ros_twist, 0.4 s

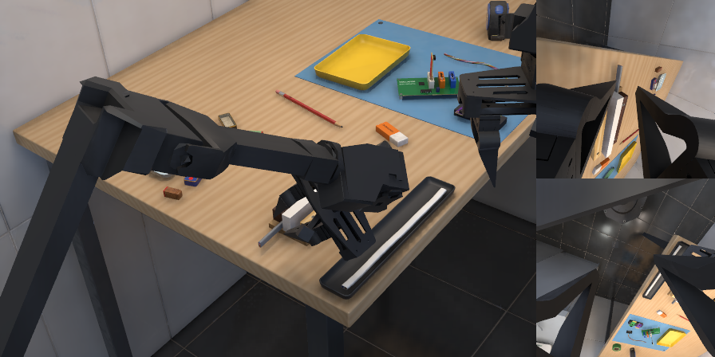R 279 -55 243, -2 2 -100, 0 100 2, 66. L 418 202 70, 43 60 -68, 46 50 73, 24. Camera -329 148 711, 79 8 -60, 4 -100 -8

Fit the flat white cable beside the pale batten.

right_twist: {linear: {x: 0.000, y: 0.000, z: 0.000}, angular: {x: 0.00, y: 0.00, z: 0.00}}
right_gripper: {position: 0.066}
left_twist: {linear: {x: -0.078, y: -0.110, z: 0.011}, angular: {x: -0.74, y: 0.49, z: 0.03}}
left_gripper: {position: 0.029}
